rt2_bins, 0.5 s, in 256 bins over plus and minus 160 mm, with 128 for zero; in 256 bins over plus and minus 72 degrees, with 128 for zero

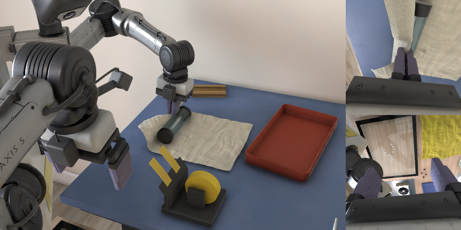R 203 -284 302, 12 16 -98, 80 -60 0, 94. L 440 209 80, -7 6 -100, 78 -62 -9, 2. Base. Camera 226 -755 669, 18 83 -53, 97 -23 -3

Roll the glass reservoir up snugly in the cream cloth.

0 128 128 128 128 128 128 0 173 92 118 132 133 128 243 128 128 128
